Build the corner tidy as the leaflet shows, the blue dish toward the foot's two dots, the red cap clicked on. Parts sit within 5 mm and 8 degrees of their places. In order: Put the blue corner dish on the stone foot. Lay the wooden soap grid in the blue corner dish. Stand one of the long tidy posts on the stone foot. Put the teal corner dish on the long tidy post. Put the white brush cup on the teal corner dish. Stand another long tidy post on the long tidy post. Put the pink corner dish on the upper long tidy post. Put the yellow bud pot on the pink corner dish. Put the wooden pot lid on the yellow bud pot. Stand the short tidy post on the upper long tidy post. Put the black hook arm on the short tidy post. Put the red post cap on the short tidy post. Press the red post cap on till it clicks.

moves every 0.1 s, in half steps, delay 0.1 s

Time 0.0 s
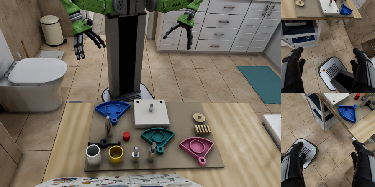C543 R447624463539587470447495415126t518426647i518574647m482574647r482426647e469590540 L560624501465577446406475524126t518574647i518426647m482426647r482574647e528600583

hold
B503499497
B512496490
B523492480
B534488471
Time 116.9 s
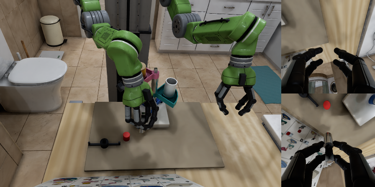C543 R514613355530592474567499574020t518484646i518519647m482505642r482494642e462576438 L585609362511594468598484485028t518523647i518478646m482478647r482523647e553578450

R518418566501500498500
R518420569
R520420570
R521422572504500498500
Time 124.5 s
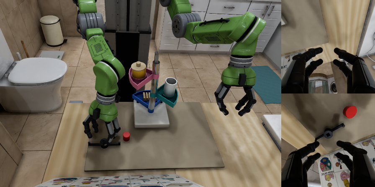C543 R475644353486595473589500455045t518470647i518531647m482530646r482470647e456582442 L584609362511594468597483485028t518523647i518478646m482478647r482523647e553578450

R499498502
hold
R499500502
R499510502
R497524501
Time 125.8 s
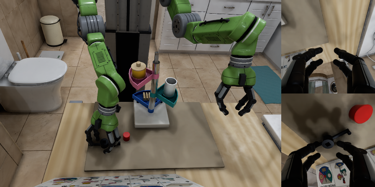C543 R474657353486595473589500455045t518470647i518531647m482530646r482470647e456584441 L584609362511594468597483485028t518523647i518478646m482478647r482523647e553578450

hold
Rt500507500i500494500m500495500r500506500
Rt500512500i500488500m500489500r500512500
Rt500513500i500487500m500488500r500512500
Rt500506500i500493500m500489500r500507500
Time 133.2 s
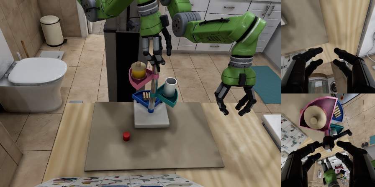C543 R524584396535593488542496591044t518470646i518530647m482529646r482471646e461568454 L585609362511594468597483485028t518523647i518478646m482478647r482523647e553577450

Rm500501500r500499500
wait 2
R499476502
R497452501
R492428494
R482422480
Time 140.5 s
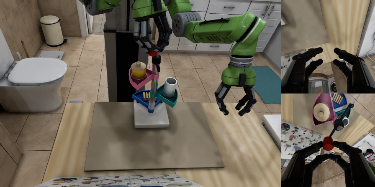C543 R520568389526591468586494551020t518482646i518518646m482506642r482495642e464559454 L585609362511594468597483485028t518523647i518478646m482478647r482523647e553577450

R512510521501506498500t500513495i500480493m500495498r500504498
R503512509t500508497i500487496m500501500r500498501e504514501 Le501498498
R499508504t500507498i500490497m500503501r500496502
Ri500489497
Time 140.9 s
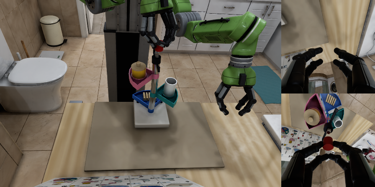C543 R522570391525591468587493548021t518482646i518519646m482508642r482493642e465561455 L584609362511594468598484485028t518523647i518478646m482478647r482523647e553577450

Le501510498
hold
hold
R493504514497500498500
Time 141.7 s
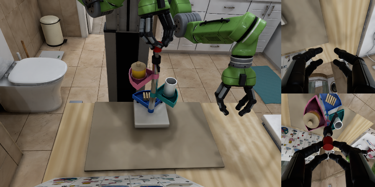C543 R521572395527589464587494549021t518481646i518519647m482509643r482491643e462566459 L584609362511594468597483485028t518523647i518478646m482478647r482523647e553577450

R499510502
R500510500
R499510502
R498512503
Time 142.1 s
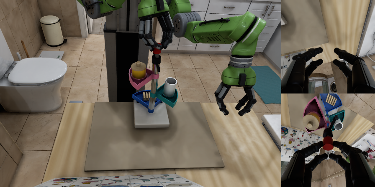C543 R521574395527589463587494549021t518481646i518519647m482509643r482491643e461567460 L585609362511594468597484485028t518523647i518478646m482478647r482523647e553577450

R498516503
R498514503
R499512502
hold
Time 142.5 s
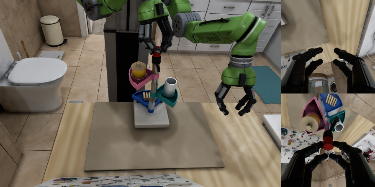C543 R521577395527589463587494549021t518481646i518519647m482509643r482491643e461569461 L584609362511594468597483485028t518523647i518478646m482478647r482523647e553577450

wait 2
Rt500506498i500492497
Rt500502499i500497499
Rt500499500i500501500
Rt500498500i500501500m500502500r500498500
Rt500498500i500502500m500503500r500497500
Rt500498500i500502500m500504500r500496500
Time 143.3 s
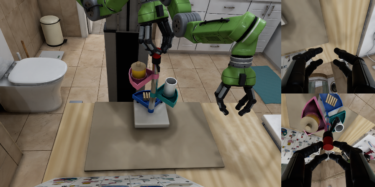C543 R521578395527589463587494549025t518480647i518521647m482510643r482490643e461569461 L585609362511594468597483485028t518523647i518478646m482478647r482523647e553577450

Rt500495500i500505500m500508501r500491501
Rt500491500i500509500m500515503r500485502
Rm500515503r500485503
Rm500512503r500488502
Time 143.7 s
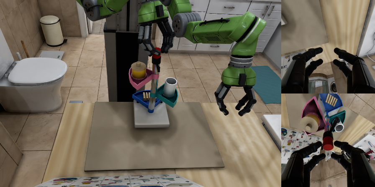C543 R521578395527589463587494549038t518473647i518527647m482520645r482480645e461569461 L585609362511594468597483485028t518523647i518478646m482478647r482523647e553577450

hold
hold
Rm500502500
hold
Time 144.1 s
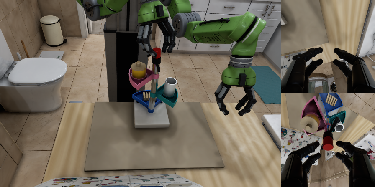C543 R521578395527589463587494549044t518470647i518530647m482529647r482471646e461569461 L585609362511594468597483485028t518523647i518478646m482478647r482523647e553577450

R498494503r500499500
R498484503
R498476503
R498472503
R497474501
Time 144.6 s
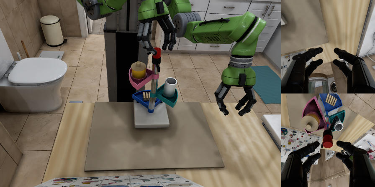C543 R521574395527589463587494549044t518470647i518530647m482530647r482470646e461566460 L585609362511594468597483485028t518523647i518478646m482478647r482523647e553577450

R497484501
hold
R498498503
hold
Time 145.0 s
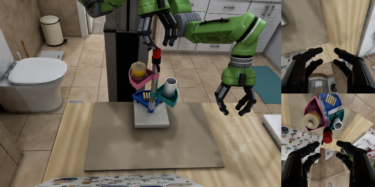C543 R521572395527589463587494549044t518470647i518530647m482530647r482470646e462565459 L585609362511594468597483485028t518523647i518478646m482478647r482523647e553577450

Rt500503500i500497500m500497500r500502500
Rt500505500i500494500m500495500r500504500
hold
Rt500505500i500494500m500495500r500504500
Rt500505500i500494500m500495500r500504500
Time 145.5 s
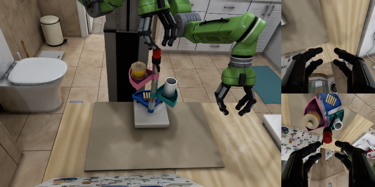C543 R521572395527589463587494549034t518475646i518525647m482525647r482474646e462565459 L585609362511594468597483485028t518523647i518478646m482478647r482523647e553577450

Rt500505500i500494500m500495500r500504500
Rt500505500i500494500m500495500r500504500
Rt500505500i500494500m500495500r500504500
Rt500505500i500494500m500495500r500504500
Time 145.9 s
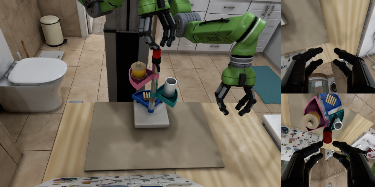C543 R521572395527589463587494549021t518481646i518518647m482519647r482478646e462565459 L585609362511594468597483485028t518523647i518478646m482478647r482523647e553577450

Rt500505500i500494499m500495500r500504500
Rt500505500i500494499m500495500r500504500
Rt500505500i500494500m500495500r500504500
Rt500505500m500495500r500504500
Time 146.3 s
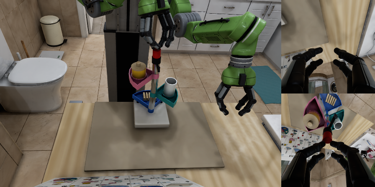C543 R521572395527589463587494549008t518488646i518511646m482514647r482483646e462565459 L585609362511594468597483485028t518523647i518478646m482478647r482523647e553577450

Rt500505500i500496500m500495500r500504500
Rt500505500i500495500m500495500r500504500
Rt500505500i500495500m500495500r500504500
Rt500504500m500495500r500504500
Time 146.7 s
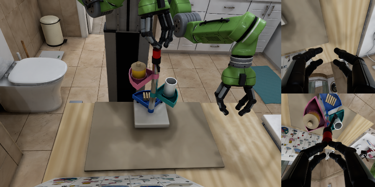C543 R521572395527589463587494549000t518493647i518507647m482508647r482487646e462565459 L585609362511594468597483485028t518523647i518478646m482478647r482523647e553577450

Rm500496500r500504501
Rm500497500r500504500
R497502501r500505500
R497506501499500497500t500502499
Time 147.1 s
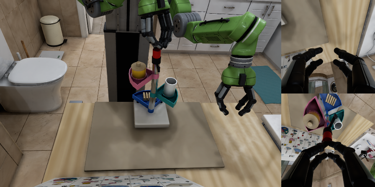C543 R521572395527589463587494549000t518494647i518507648m482505647r482491647e462565459 L585609362511594468597483485028t518523647i518478646m482478647r482523647e553577450

R497510501t500505497i500492496m500494497r500506497
R496514502t500505498
R498518503t500507497i500490496m500491496r500507496
R499518502t500511495i500484493m500486493r500513494
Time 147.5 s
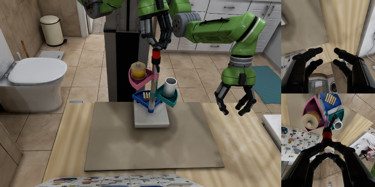C543 R521573395528589463587493549000t518494647i518506647m482505647r482492646e461567460 L584609362511594468597483485028t518523647i518478646m482478647r482523647e553577450

R500518500t500513494i500481491m500483491r500516492
hold
R498510499
R497504501
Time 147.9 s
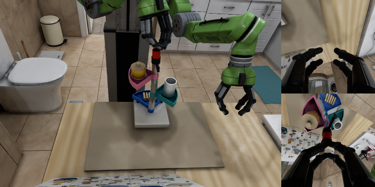C543 R521573395528589463587493549000t518495646i518506646m482504646r482493646e461566460 L584609362511594468597483485028t518523647i518478646m482478647r482523647e553577450

R497496501
R498492503
R497492505
R497494505
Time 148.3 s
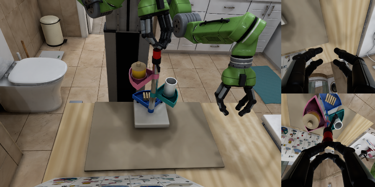C543 R521572395528589464587493549000t518495647i518506647m482504646r482493646e461566460 L585609362511594468597484485028t518523647i518478646m482478647r482523647e553577450

hold
hold
Rr500515493
Rt500503497i500492495m500494496r500507496
Rt500487500i500510499m500512500r500490500
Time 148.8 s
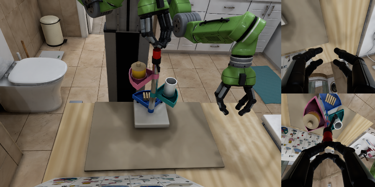C543 R521572395528589463587493549000t518495647i518506647m482504646r482493646e461565460 L585609362511594468597483485028t518523647i518478646m482478647r482523647e553577450

Rt500476500i500524500m500526501r500478501
Rt500477500i500525501m500526501r500477501
Rt500485500m500519501r500483501
Ri500508500r500493500
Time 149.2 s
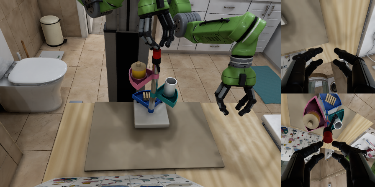C543 R521572395528589463587493549037t518473646i518526647m482526647r482474647e461565460 L585609362511594468597483485028t518523647i518478646m482478647r482523647e553577450

Rt500499500i500502500m500502500
R499500502
R499508502499500502500
R500516500
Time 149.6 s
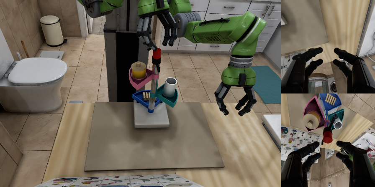C543 R521572395528589463587493549044t518470646i518530647m482530647r482470647e461566460 L585609362511594468597483485028t518523647i518478646m482478647r482523647e553577450

R500522500
R499522502
R498518503
R499508504
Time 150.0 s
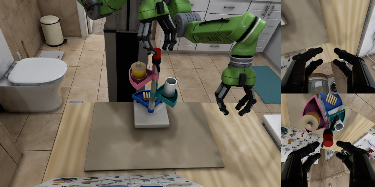C543 R521577394527589463587494549044t518470646i518530647m482530647r482470647e461569460 L585609362511594468597484485028t518523647i518478646m482478647r482523647e553577450

R498504503
hold
hold
R499498502
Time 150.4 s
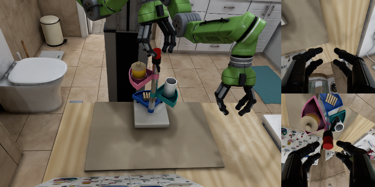C543 R521578394527589463587494549044t518470646i518530647m482530647r482470647e461569461 L585609362511594468597483485028t518523647i518478646m482478647r482523647e553577450

Rt500502500i500497500m500497500r500503500
Rt500508500i500491500m500491500r500508500
Rt500511500i500488500m500488500r500512500
Rt500511500i500488500m500487500r500512500
Rt500501500i500497499m500497499r500502499
R497496501t500506498i500490497m500491497r500508497
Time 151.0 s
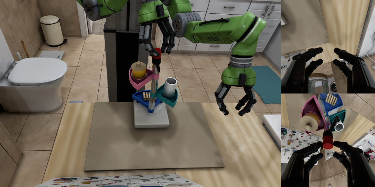C543 R522578394527589463587494549025t518480647i518520647m482518647r482481647e461569461 L585609362511594468597483485028t518523647i518478646m482478647r482523647e553577450

R497492501t500512495i500482492m500485493r500515493
R496490502t500517494i500477491m500479491r500521492
R498492503t500515494m500485493r500515494
R498494503t500517494i500477491m500490496r500510496
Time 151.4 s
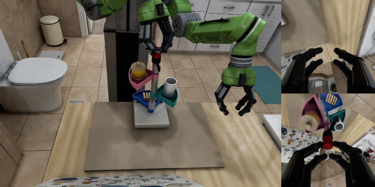C543 R521577394527589463587494549022t518481646i518518646m482505641r482494641e461568460 L585609362511594468597484485028t518523647i518478646m482478647r482523647e553577450

hold
hold
hold
R498502503
